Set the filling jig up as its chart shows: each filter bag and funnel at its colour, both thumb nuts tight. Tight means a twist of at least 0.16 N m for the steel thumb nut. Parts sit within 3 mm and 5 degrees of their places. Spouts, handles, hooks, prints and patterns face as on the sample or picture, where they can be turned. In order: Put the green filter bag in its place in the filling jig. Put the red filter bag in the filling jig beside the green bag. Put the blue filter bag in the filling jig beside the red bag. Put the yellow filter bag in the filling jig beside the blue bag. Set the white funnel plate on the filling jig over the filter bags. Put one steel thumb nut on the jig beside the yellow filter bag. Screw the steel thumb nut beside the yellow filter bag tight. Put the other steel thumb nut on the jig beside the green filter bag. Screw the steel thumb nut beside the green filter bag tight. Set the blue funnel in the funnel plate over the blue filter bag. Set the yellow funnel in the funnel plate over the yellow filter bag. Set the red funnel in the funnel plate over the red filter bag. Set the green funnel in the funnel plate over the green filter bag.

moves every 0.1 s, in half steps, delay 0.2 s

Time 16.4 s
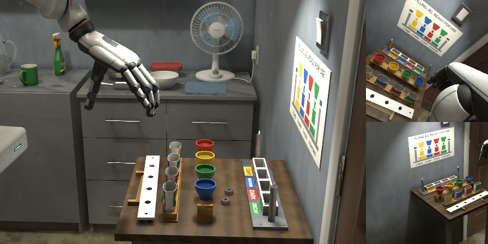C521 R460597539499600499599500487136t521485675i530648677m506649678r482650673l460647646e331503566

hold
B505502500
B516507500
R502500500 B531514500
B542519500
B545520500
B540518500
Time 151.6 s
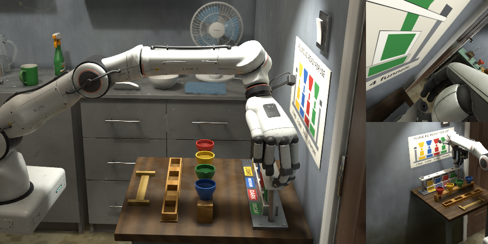C521 R557635520498600500539501408035t521539677i534594678m509595678r486558590l470556584e436577562

R498498500502442498500r500499502
R498498498502444498500
R498496498502444496500
R498496500502444496500
R498496498500446496500
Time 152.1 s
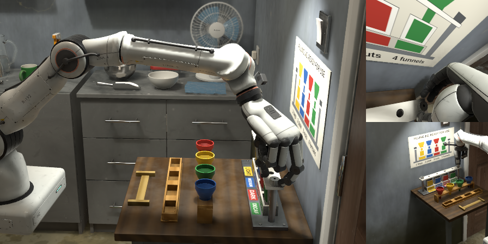C521 R557635520497600500581502441035t521539677i534594678m509595678r486557594l469555584e427567558

R498498498502450498500
R498502500502466498500
R500506500502486498500
R498504502
hold
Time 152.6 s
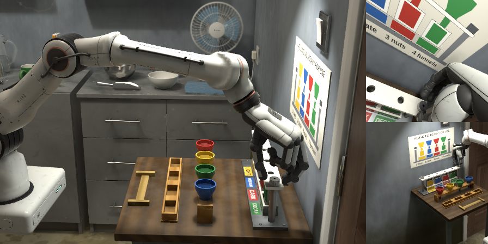C521 R557636520498600499598502478035t521539677i534594678m509595678r486557594l469555584e426567553

R498498500
hold
Rt500502500i500498500m500497500
Rt500505500i500495500m500494500
Ri500495500
Rt500504500i500495500m500494500
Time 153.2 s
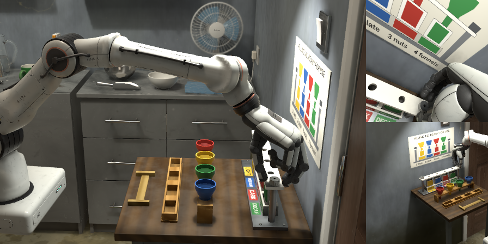C521 R557637520498600500598501479032t521540677i534593678m509593678r486557594l469555584e425567553

Rt500504500i500495500m500494500
Rt500504500i500495500m500494500
Rt500499500i500494500m500494500
Rt500499500i500494500m500499499
Ri500494500
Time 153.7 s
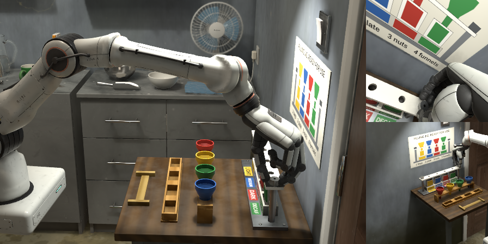C521 R557636520498600500598501478019t521544677i534584678m509585679r486557594l469555584e425567553

Rt501508498i499497499m499495498
Rt502523493i497491496m499487495r500501497l501500497
Rt504536487i496484493m499481492r500500496l501501496
Rt503532488m499483492r500500496
R498498500500508500500t503527491i498487495m499485494r499500496l501501496
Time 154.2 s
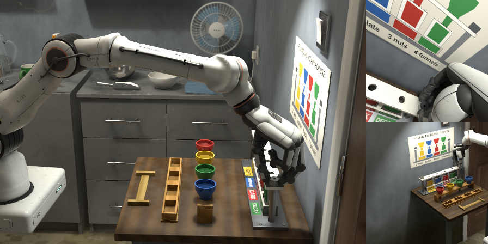C521 R557637520498600500598501479014t521546676i533581678m509583678r486557591l470556582e425567553

R498498500500518500500r499500496
R498498500500526500500r500501496l501501497
R498498498500530500500m499485493r500501496l500501497
R498498498500532500500
R498498498498532500500t506529490m499484492r500501496l500501497
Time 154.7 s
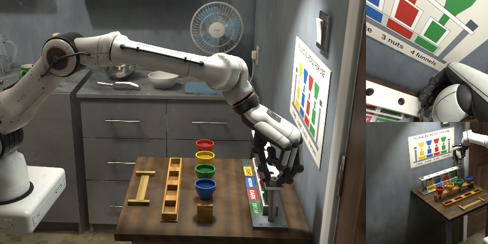C521 R557637520499600500594501465014t519547676i534580678m509583678r486558586l470557577e425566556

R498498498498534500500t508533488i496486494m499481491r500501496l500501497
R498498498498534500500t510537485i496485493m499479489
R498498496500534502500t512538484i496484493m498477488r499502498
R496498496500532502500t514538484
R496498496500530502500t516538485i496486494r499502499
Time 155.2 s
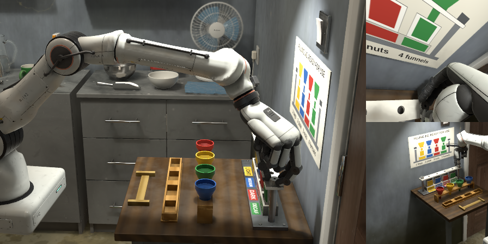C521 R558637521499600500579501438012t514548675i534578677m510584679r486559580l469559573e427568559

R496498494500526502500
R496498494500518500500t520537485m498474487
R494498494
Rt523538484
Ri496485494m503478489
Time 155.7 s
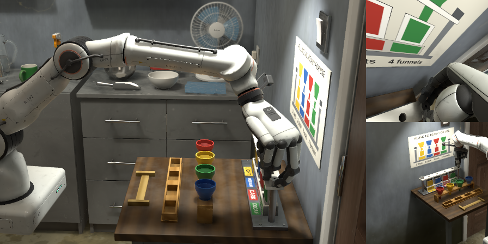C521 R558637521499600500565501424011t510549675i534577677m506584678r485560580l469559573e430570561

Rt518530490i496487495m504483491
Rt507512497i498495498m501493497
Rt498500500i499499499m497500500
Rt497500499i500499499m497502500
Rt499499499i500500499m499503500
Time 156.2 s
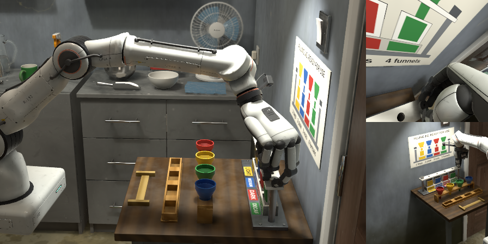C521 R557636520499600501564501423012t513548675i535581678m506581677r485560580l469559573e430570560

Rt500499499i500501499m499504500
Rt501497500i500506500m499506500r500499501l500499501
Rt506490501i501514500m501511500r500500505l500499502
Rt508486502i499519501m503515501r500498505l501497507
Rt507484502i498519501m504518501r500498510l501499505
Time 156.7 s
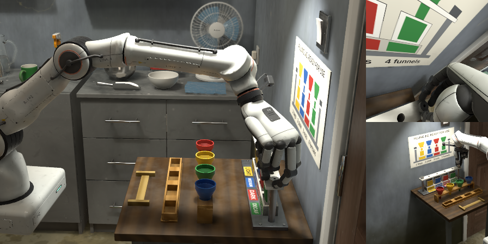C521 R557636520499600500564501423021t512544675i535585677m503587677r486560580l469558573e430570560

Rt504487501i498515501m503515500l501499503
Rt502492500r500499507l501500502
Rm501504500r500500503l500500502
Rm501501500r500500502l500500502
Rt501499500r500500501l500500502
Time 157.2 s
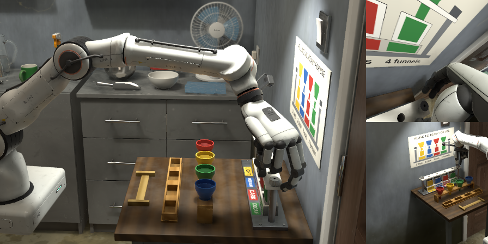C521 R557636520499600500564501423064t520524677i534609678m508609678r486557592l469556580e430570560

Rl501500502
R498496500l501500502
R498486500l501500502
R496476500500498500500
R476474505500488500500l501499501
R452476511500474500500
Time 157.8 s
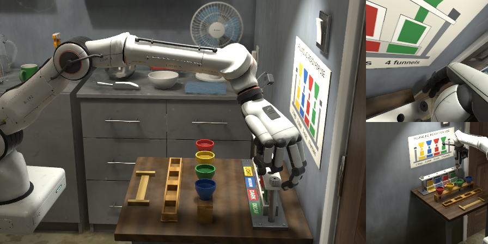C521 R557634520499600500564501423065t521523677i534610678m509609678r486557594l470556584e430570560

R430482516500464500500
R419490518500456498500
R409498523500452498500
R403498523500448500500
R405502523502448500500
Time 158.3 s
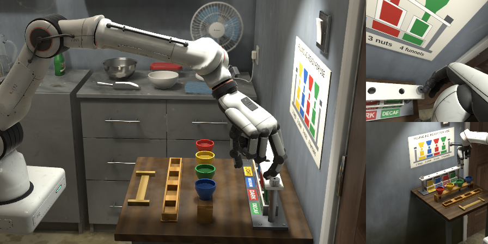C521 R539631525500600499587500450065t521523677i534610678m509609678r486557594l470555584e408553562

R409506521502450500500
R421516518502456502500
R436530516502464502500
R456536511504476502500
R478532505504488502500
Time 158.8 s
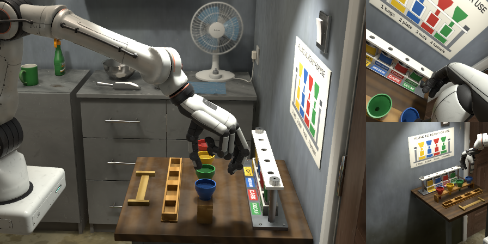C521 R517635530501600498600499491065t521523677i534610678m509609678r486557594l470555584e389545563

R492520500
R498510500
R498500500
hold
hold
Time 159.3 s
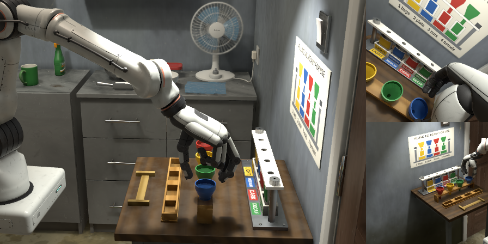C521 R514640531500600500600500497065t521523677i534610678m509609678r486557594l470555584e388545563

R498508500
R498520500
R498530500
R500530500
R500522500
R498508500498502500500
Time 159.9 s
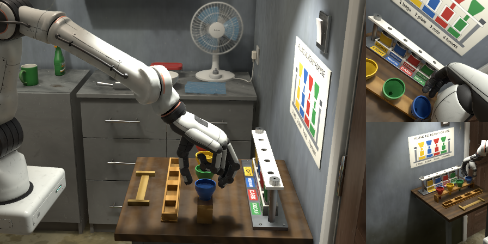C521 R514645531499600500600501497065t521523677i534610678m509609678r486557594l470555584e390546562

hold
R498496502500500500500
hold
R498498500t500501500i500499500m500499500
Rt500506500i500494500m500494500
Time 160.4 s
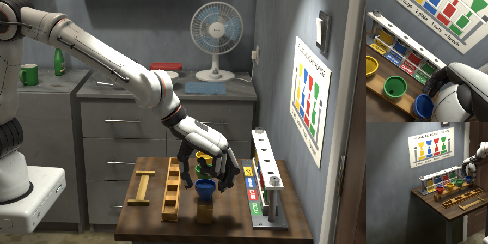C521 R514647531499600499600501496065t521523677i534610678m509609678r486557594l470555584e391546562

Rt500511500i500489500m500489500
Rt500504500i500498500m500498500r500500499
Ri500499500m500499500r500500501
Rt500501499i500498499m500498499r500500499
Rt500506499i500494499m500495499r500501497l500501498
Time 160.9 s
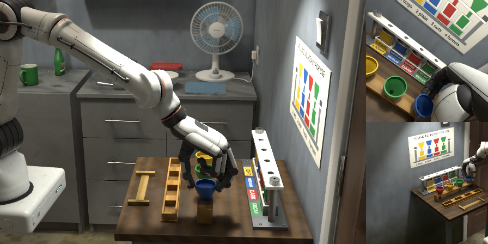C521 R514647531499600499600501496053t521529677i534604678m509604678r486557594l470555584e391546562

R498490500r500500496l501500496
R498478500r500500496l501501496
R498452500r500500496l501501496
R498424500r500500496l501501497
R504404504r500501496l500501497
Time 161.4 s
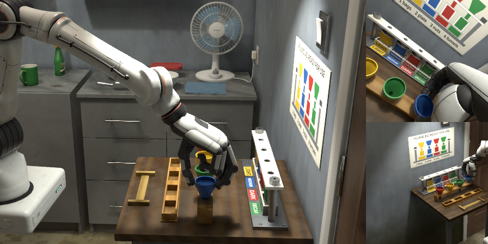C521 R514642531499600499600501496050t521530676i534601678m509601678r486557589l470556580e389545563

R512400512r500501496l500501497
R531414529
R552438551r499501497l500501498
R568464566
R574486570
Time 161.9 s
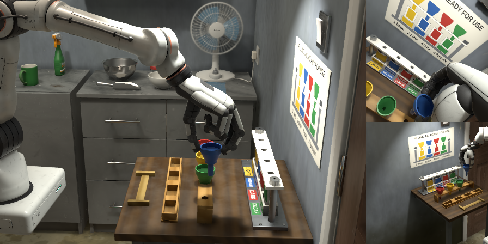C521 R523618539499600499600501496050t521530676i534601678m509601678r486558583l469558575e390545564

R576496572t501506500r500502499
R576500574
R576498574
R576498574
R574498570
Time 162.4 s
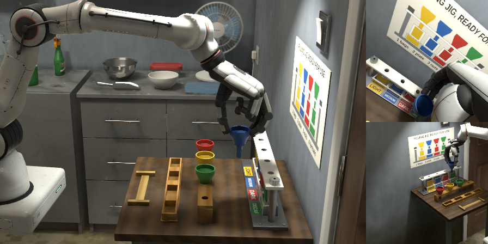C521 R545617559498600499600502496050t521530677i534601678m509601678r486560582l469559574e407552567

R570500566
R551502549
R531508531
R512508512
R504502502
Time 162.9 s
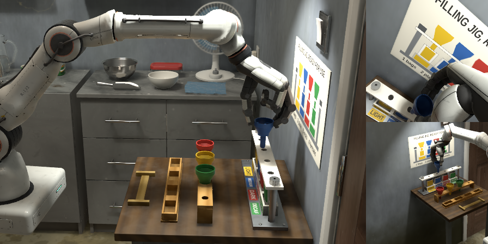C521 R559618572498600499600502496050t521530677i534601678m509601678r486560582l469559574e423562571

hold
hold
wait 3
R498496498
hold
hold
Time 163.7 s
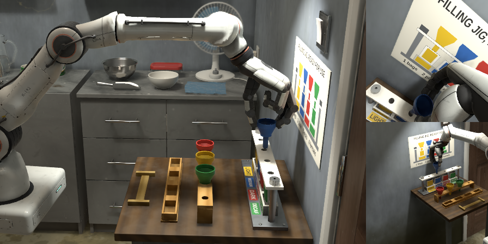C521 R559619573499600499600501496050t521530677i534601678m509601678r486560582l469559574e423562571

R496500498
R494500498
R494502498
R494508498
R496518498
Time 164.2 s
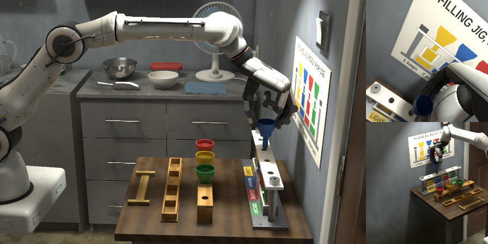C521 R559619572499600499600501496050t521530677i534601678m509601678r486560582l469559574e422562571

R500532498500500502500
R502540498
R500540500500500502500
R500528500500500502500
R498514500
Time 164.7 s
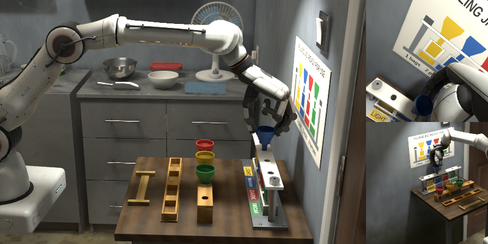C521 R559627572498600499600502496050t521530677i534601678m509601678r486560582l469559574e423563571

R498504498
hold
hold
Rt501504499i499498500m500499500
Rt500501500i500499500
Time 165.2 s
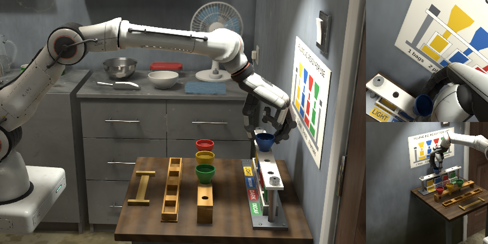C521 R559630572497600499600503496050t521530677i534601678m509601678r486560582l469559574e424563571

Rt500499500i500501500m500501500
Rt500499500m500501500
Rt500498500i500502500m500502500
Rt500498500i500503500m500503500
Rt500494500i500506500m500506500r500499502l500499502
Ri500506500m500506500r500500504
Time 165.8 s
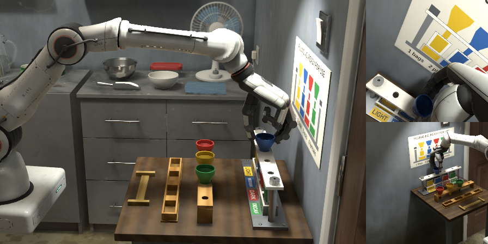C521 R559630572497600499600503496054t521528677i534603678m509603678r486560582l469559574e424563571

Rr500500505l501497505
Rt500499500r500500505l501498505
R498496500r500500504l501498504
R498486500r500500503l501499503
R494474500r500500503l500500503
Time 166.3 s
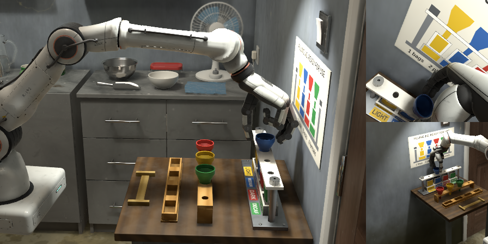C521 R559630572497600499600503496066t521523677i534609678m509610678r486559588l470556580e424563571

R470464501r500499502l500500502
R444464504r500499502l500500502
R418476504
R400492507500500500500r500499501
R394498509500500498500r500499501
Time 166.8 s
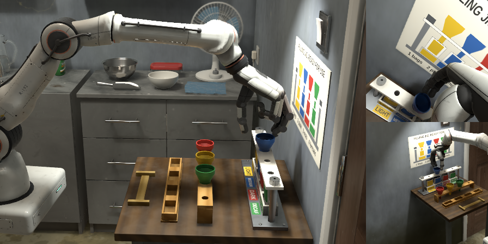C521 R549623573498600499600502496066t521523677i534609678m509610678r486559592l469555584e413555571

R394500509r500499501l501501500
R396516507
R406536507500500502500
R432560504
R462568501
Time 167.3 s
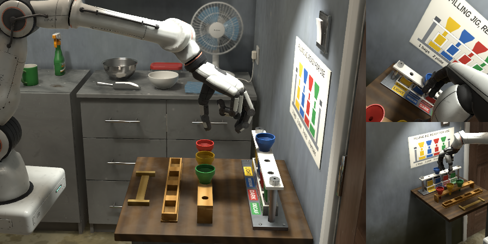C521 R524625575500600499600500496066t521523677i534609678m509610678r486557593l470556584e385544572

R482562501
R494538500
R498516500
hold
hold
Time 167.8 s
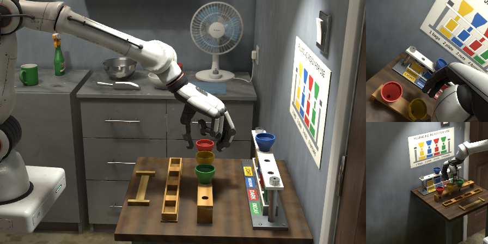C521 R516639576499600499600501496066t521523677i534609678m509610678r486557593l470556584e384544572

hold
R498510498
R498524498
R498532498
R498528498500500498500
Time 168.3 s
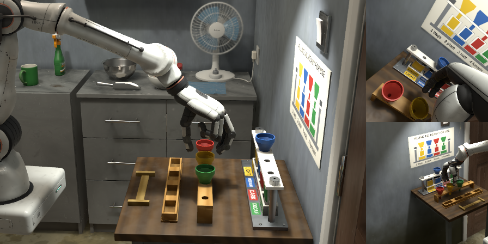C521 R516642576499600499600501496066t521523677i534609678m509610678r486557593l470556584e385544572

R498518498
hold
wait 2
Rt500506500i500494500m500494500
R498498500t500511500i500489500m500489500
Rt500504499i500499500m500498500
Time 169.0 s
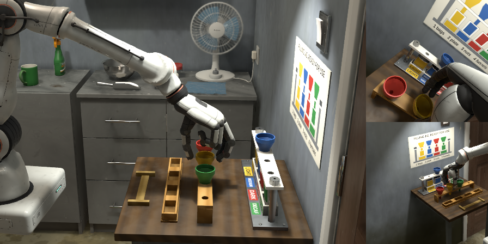C521 R516647576500600499600500496063t521524677i534608678m509608678r486557593l470556584e386544572

Rt500501500i500499500m500499500
Rt500502500i499498500m500498500
Rt500507499i499494499m500495499r500500497l500500498
Rm500496499r500500496l500500496
Rt500507499m500496499r500500496l501500496
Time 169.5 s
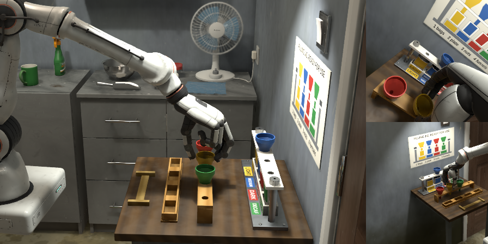C521 R516646576500600499600500496051t521530677i533602678m509602678r486557593l470556584e386544572

R498490498r500500496l501501496
R498478500r500500496l501501497
R498456500i500497500r500501496l500501497
R500432500r499501496l500501497
R504412500
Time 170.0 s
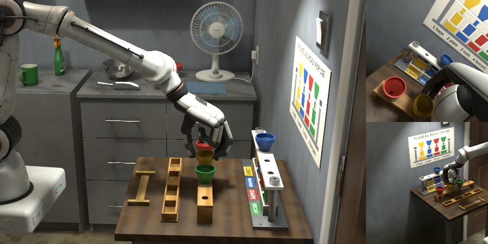C521 R516642576500600499600500496050t521531677i533601678m509601678r486557586l470557578e384544572

R510400502r499501497l500501498
R528412509
R557430520
R581456530t501507499r500502499l500500499
R593482533
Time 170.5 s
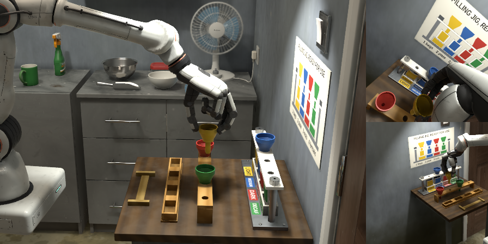C521 R523619578500600499600500496049t521531677i534601678m509601678r486559582l469558575e387544572

R597496533
R597500533
R593498531
R587498527
R569502524
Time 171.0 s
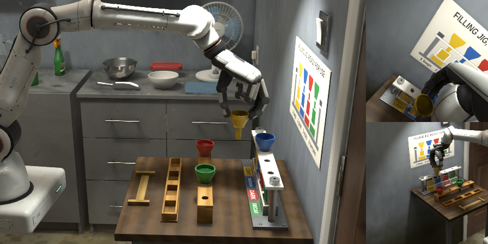C521 R547617587499600499600501496049t521531677i534601678m509601678r486560582l469558574e413556576

R540510513
R518508505
hold
hold
hold
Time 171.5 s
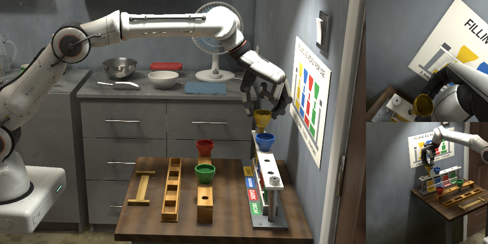C521 R560619591499600499600501496049t521531677i534601678m509601678r486560582l469558574e424564578

R498500498
R498504498
R498510498
R498518498
R498530498
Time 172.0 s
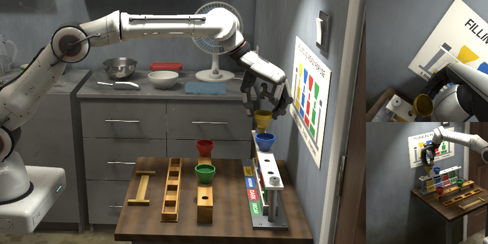C521 R560620591500600499600500496049t521531677i534601678m509601678r486560582l469558574e424563578

R496540498
R496538498502498498500
R498528498
R498514498
R498504498
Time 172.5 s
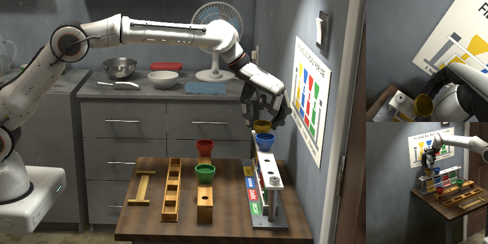C521 R560629591501600500600499497049t521531677i534601678m509601678r486560582l469558574e423563577

hold
hold
Rt500505499m500498499
Rt500502500i500499500m500499500
Rt500499500i500501500m500501500
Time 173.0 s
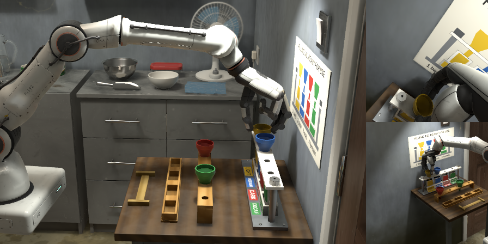C521 R560630591501600500600499497050t521530677i534601678m509601678r486560582l469558574e423563577

Rt500499500i500502500m500501500
Rt500498500i500502500m500502500
Rt500498500i500503500m500503500
Rt500495500i500505500m500506500r500499502l500499502
Rt500495500i500506500m500506500r500500504
Ri500504500r500500505l502496505
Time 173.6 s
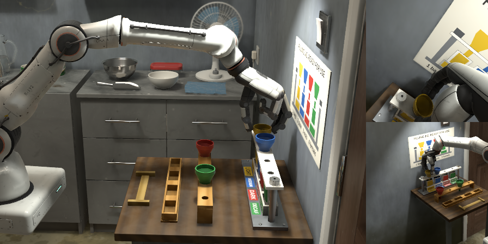C521 R560630591501600500600499497056t521528677i534605678m509604678r486560582l469558574e423563577

Rr500500505l502497505
Rr500500505
Rr500500503l501500503
R498496498r500500503
R498486498r500499502l500500502
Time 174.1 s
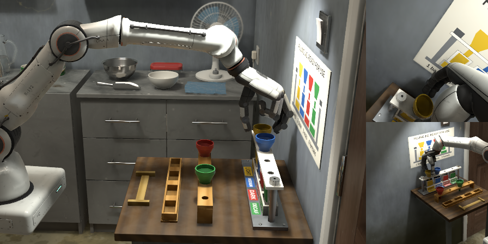C521 R560630591501600500600499497065t521523677i534609678m509609678r486560589l470554580e423563577

R494472500r500499502l500500502
R470464503l500501502
R444462508r500499502
R418476512l500501501
R402490515r500499501
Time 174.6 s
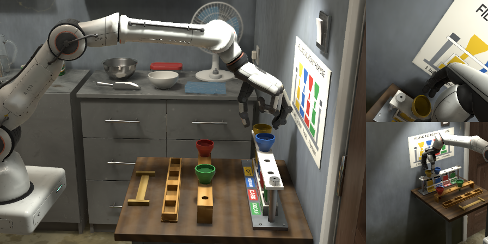C521 R556625592501600500600499497065t521523677i534609678m509610678r486559592l470555584e417558577

R392500517498500502500
R392502517
R396516517
R408534515500500504500
R434558510
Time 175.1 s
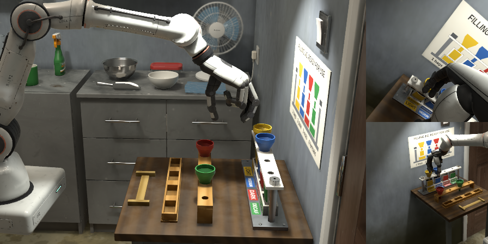C521 R527624597502600499600498497065t521523677i534609678m509610678r486558594l470555584e391546576

R460570505
R480562503
R494538500
R498516500
R498504498
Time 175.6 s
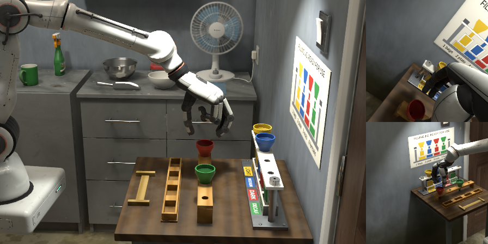C521 R517638599501600499600499497065t521523677i534609678m509610678r486558594l470555584e386544576

hold
hold
R498510498
R498524498
R500532498
R500528500
